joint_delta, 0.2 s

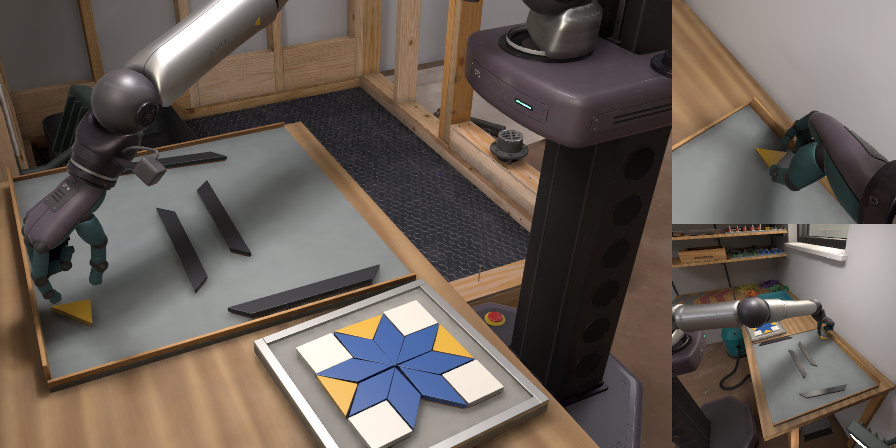R joints 23 85 64 53 100 -37 -164, 790 57 59, 0 0 -100, 96 27 0, 22, tips 15 21 124, 15 73 125, 6 43 74, -10 40 66, -21 39 59. Torso joints 692. Base. Camera 794 858 650, -34 -75 -57, -91 41 0

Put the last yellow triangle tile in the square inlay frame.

R497513494495494511501500t500500500i500500500m500500500r500500500l500500500 B500500500
